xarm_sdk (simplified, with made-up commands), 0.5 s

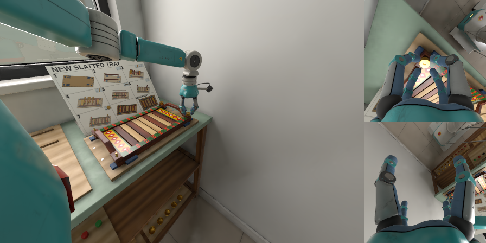R 444 -61 394, 0 0 -100, 0 100 0, 126, tips 0 -73 123, 72 0 123, 0 72 123, -72 0 123. L 546 381 70, -1 0 -100, -10 -100 0, 31, tips 0 22 123, 22 0 123, 0 -22 123, -22 0 123. Base. Head 42 32. Camera 143 60 331, 63 57 -53, 67 -74 0
right.set_servo_cartesian([444.5, -61.2, 394.3, 180.0, -0.1, 180.0])
right.set_gripper_position(850)
right.move_thumb(0.0, -72.6, 123.2)
right.move_index(72.4, 0.0, 123.3)
right.move_middle(0.0, 72.4, 123.3)
right.move_ring(-72.4, 0.0, 123.3)
left.set_servo_cartesian([545.6, 381.3, 69.9, -179.9, 0.3, -5.7])
left.set_gripper_position(206)
left.move_thumb(0.0, 21.9, 122.7)
left.move_index(22.1, 0.0, 122.8)
left.move_middle(0.0, -22.0, 123.1)
left.move_ring(-22.2, 0.0, 123.3)
base.move(0.0, 0.0, 0.0)
head.move(41.9, 31.9)

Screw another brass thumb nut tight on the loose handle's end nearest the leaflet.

right.set_servo_cartesian([444.4, -61.1, 394.3, 180.0, 0.0, 180.0])
left.set_servo_cartesian([545.7, 365.5, 83.3, -179.9, 0.3, -5.7])
left.move_thumb(0.0, 21.4, 122.9)
left.move_index(22.2, 0.0, 122.8)
left.move_middle(0.0, -22.2, 123.1)
left.move_ring(-22.8, 0.0, 123.6)
base.move(0.1, 0.0, 0.0)
